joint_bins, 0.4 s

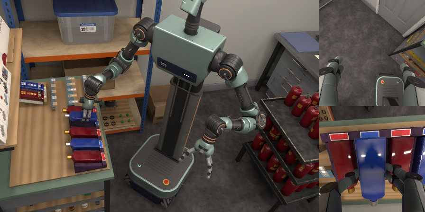R joints -5 25 116 14 -99 -39, 424 -367 110, 19 -18 -97, 67 74 0, 52, tips 0 -34 145, 12 35 146, -12 34 146. L joints -10 41 137 32 -92 119, 422 310 212, 43 0 -90, 0 -100 0, 126, tips 0 75 145, 12 -74 147, -12 -74 147. Torso joints 785. Base. Camera 1209 422 1331, -65 -29 -71, -52 85 13

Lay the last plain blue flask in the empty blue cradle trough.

126 123 111 123 146 122 75 128 128 128 128 128 128 128 128 128 128 128 128 128 128 128 255 128 128 128 128 128 128 128 128 128 128 128 128 128
